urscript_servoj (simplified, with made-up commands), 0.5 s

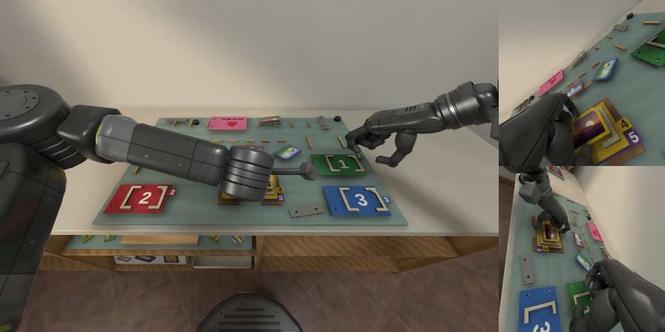R joints 113 74 -77 115 107 -73 -7, 455 -267 146, -1 1 -100, 64 77 0, 18, tips 17 24 106, 17 70 108, 6 44 74, -10 40 66, -21 39 59. L joints 114 17 -98 120 56 -90 106, 465 -20 43, 8 -3 -100, -100 1 -8, 31, tips 16 -16 108, 16 -78 108, 7 -44 64, -10 -42 58, -22 -41 52. Torso joints 148. Base. Head 0 36. Camera 190 -2 419, 66 0 -75, 0 -100 0
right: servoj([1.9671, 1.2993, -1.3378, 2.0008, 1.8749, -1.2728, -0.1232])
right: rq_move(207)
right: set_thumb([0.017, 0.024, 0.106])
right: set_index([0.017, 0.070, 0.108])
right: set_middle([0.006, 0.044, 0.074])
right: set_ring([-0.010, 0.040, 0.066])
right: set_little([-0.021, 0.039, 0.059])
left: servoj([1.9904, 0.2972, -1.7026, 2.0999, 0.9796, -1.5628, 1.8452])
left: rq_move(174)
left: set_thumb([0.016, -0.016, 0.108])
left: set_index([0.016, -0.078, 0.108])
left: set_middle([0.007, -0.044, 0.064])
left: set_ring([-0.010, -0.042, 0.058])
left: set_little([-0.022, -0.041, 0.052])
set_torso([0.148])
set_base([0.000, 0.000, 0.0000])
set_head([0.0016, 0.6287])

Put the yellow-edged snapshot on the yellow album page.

right: rq_move(205)
right: set_ring([-0.010, 0.040, 0.065])
left: servoj([1.9604, 0.3238, -1.7073, 2.1191, 0.9526, -1.5370, 1.8632])
left: rq_move(214)
left: set_thumb([0.017, -0.020, 0.107])
left: set_index([0.017, -0.074, 0.107])
left: set_ring([-0.011, -0.043, 0.057])
left: set_little([-0.021, -0.041, 0.052])
set_base([0.000, 0.000, 0.0002])
